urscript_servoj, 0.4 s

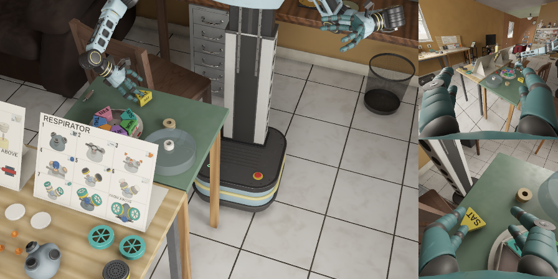R joints 17 55 -31 68 99 -92 -34, 360 -347 102, -29 63 -72, 91 42 1, 74, tips 19 -45 131, 19 45 131, -19 45 131, -19 -45 131. L joints -25 18 67 126 127 -97 33, 290 349 441, 58 -81 -7, -81 -58 -2, 112, tips 19 66 131, 19 -66 131, -19 -66 131, -19 66 131. Torso joints 808. Base. Camera 1819 370 1451, -67 -20 -71, -28 96 0
servoj([0.2934, 0.9521, -0.5353, 1.1864, 1.7273, -1.6089, -0.5856]) # right
rq_move(86) # right
set_thumb([0.019, -0.045, 0.131]) # right
set_index([0.019, 0.045, 0.131]) # right
set_middle([-0.019, 0.045, 0.131]) # right
set_ring([-0.019, -0.045, 0.131]) # right
servoj([-0.4378, 0.3077, 1.1639, 2.1907, 2.2151, -1.6846, 0.5806]) # left
rq_move(0) # left
set_thumb([0.019, 0.066, 0.131]) # left
set_index([0.019, -0.066, 0.131]) # left
set_middle([-0.019, -0.066, 0.131]) # left
set_ring([-0.019, 0.066, 0.131]) # left
set_torso([0.808])
set_base([0.000, 0.000, 0.0000])

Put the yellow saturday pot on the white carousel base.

servoj([0.4487, 0.8581, -0.7829, 1.1677, 1.4351, -1.8805, -1.0411]) # right
set_ring([-0.019, -0.046, 0.131]) # right
servoj([-0.4380, 0.3071, 1.1644, 2.1910, 2.2161, -1.6854, 0.5804]) # left
set_base([0.000, 0.000, 0.0003])
